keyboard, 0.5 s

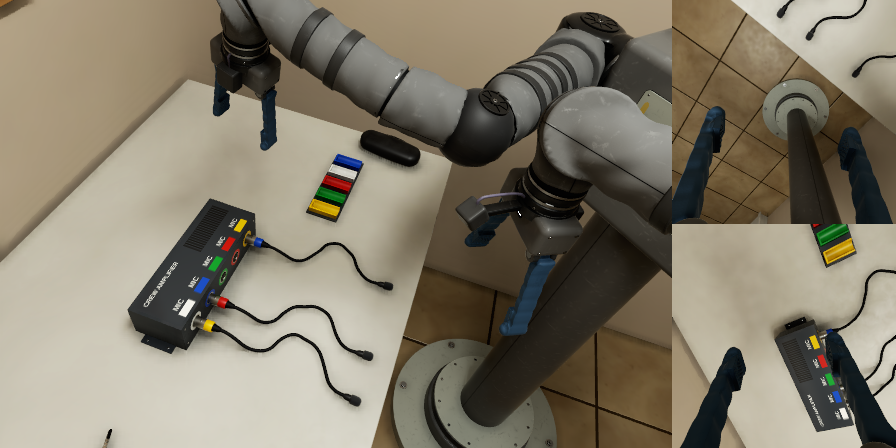R -98 540 680, -6 98 21, 82 17 -54, 90. L 267 521 371, 0 100 0, -14 0 99, 124. Camera 1619, 8 75 65, 99 -11 0

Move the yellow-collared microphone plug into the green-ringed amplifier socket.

R> a17 f33 s59 i5 q20 l1 x17
